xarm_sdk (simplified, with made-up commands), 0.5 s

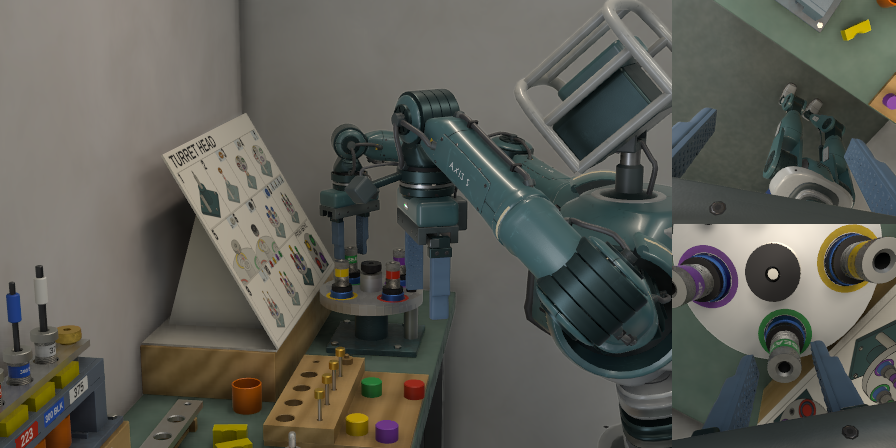R 501 -425 1144, -1 -1 -100, 63 78 -1, 45. L 279 320 1294, 0 0 -100, 34 -94 0, 110. Base. Camera 152 1551 1670, 18 -96 -23, -98 -18 -1
right.set_servo_cartesian([501.0, -425.5, 1144.0, -179.2, 0.1, 141.2])
right.set_gripper_position(352)
left.set_servo_cartesian([279.1, 319.7, 1293.5, -179.8, 0.2, 19.8])
left.set_gripper_position(850)
base.move(0.0, 0.0, 0.0)

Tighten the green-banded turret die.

right.set_servo_cartesian([500.8, -425.6, 1111.5, -178.8, 0.0, 188.8])
left.set_servo_cartesian([279.6, 319.5, 1293.3, -179.8, 0.2, 19.8])
